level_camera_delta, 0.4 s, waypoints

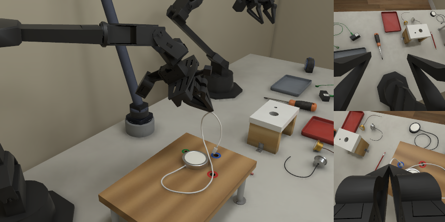R 92 308 598, 57 82 5, -18 19 -96, 0. L 380 226 1166, 29 79 -54, -80 -11 -59, 66. Camera 540, 0 47 88, 100 0 0

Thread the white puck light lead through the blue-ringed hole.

R506499504500500500501 L500500500
